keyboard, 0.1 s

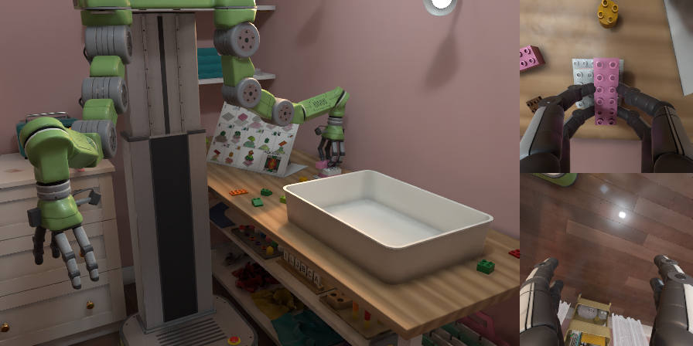R -389 469 874, 0 100 0, 75 0 -66, 126, tips 18 -74 147, 18 74 147, -18 74 147, -18 -74 147. L 273 561 1892, -10 99 -7, -49 1 87, 25, tips 19 20 146, 18 -21 146, -18 -21 146, -18 20 146. Base. Camera 627, 0 30 95, 100 1 0

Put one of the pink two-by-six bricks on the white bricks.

L> f4 x15 ring 0 1 1
